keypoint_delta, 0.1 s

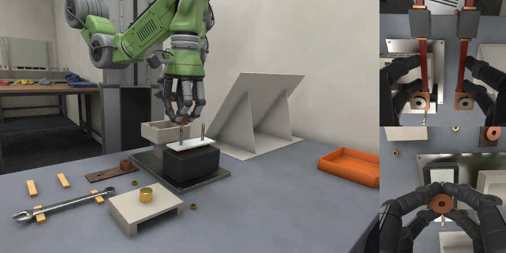R -12 114 531, 0 100 0, -63 0 78, 0, tips 19 -8 144, 18 7 144, -18 7 144, -18 -9 145. L -31 90 735, 0 100 0, 78 0 63, 52, tips 18 34 147, 18 -34 146, -18 -34 146, -18 34 146. Base. Camera 271, 1 25 97, 100 -5 0

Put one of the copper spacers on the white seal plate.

R499508500500499499500499499t499505498i500490495m500490495r500512494 L500499500488500491511500510t500481496i500530490m500529491r500470490 B500500500
